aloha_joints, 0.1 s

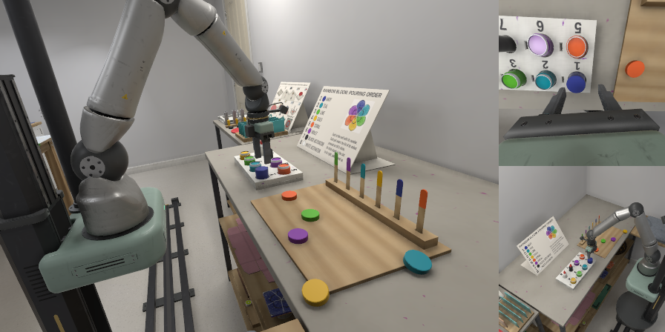R joints 7 26 31 113 -18 45 28, 475 148 101, 0 1 -100, 10 -99 -1, 62. Torso joints 492. Base. Camera 208 -686 383, 24 91 -33, 95 -29 -11
[0.122, 0.449, 0.541, 1.980, -0.309, 0.790, 0.494, 0.56, 0.492, 0.000, 0.000, 0.000]

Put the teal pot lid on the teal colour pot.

[0.284, 0.418, 0.609, 1.968, -0.280, 0.840, 0.276, 0.57, 0.493, 0.000, 0.000, 0.000]
